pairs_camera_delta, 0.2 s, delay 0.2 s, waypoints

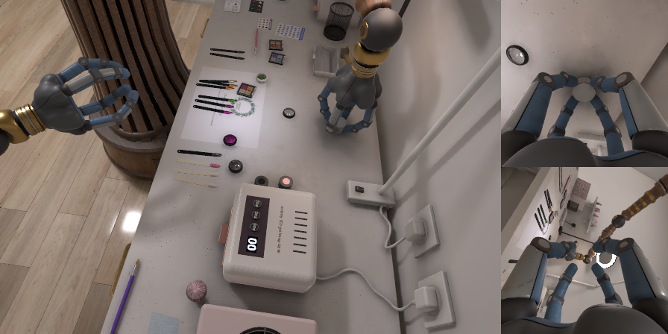R -287 -189 713, 79 -48 37, 31 -21 -93, 50, tips 0 -35 179, 35 0 179, 0 35 179, -35 0 179. L 247 -127 888, -7 54 84, 62 -64 46, 41, tips 0 29 179, 31 0 179, 0 -31 179, -30 0 179. Camera 1442, 7 -54 -84

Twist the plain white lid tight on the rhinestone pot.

R: position x=+0 y=+0 z=+0 rotation rx=+0.3 ry=-0.6 rz=+0.4 grip=-1 thumb thumb_x=+0 thumb_y=+0 thumb_z=+0 index index_x=+0 index_y=+0 index_z=-1 middle middle_x=+0 middle_y=+0 middle_z=+0 ring ring_x=+0 ring_y=+0 ring_z=-1 | L: position x=+1 y=-1 z=+1 grip=+8 thumb thumb_x=+0 thumb_y=+5 thumb_z=+0 index index_x=+3 index_y=+0 index_z=+0 middle middle_x=+0 middle_y=-3 middle_z=+0 ring ring_x=-5 ring_y=+0 ring_z=+0
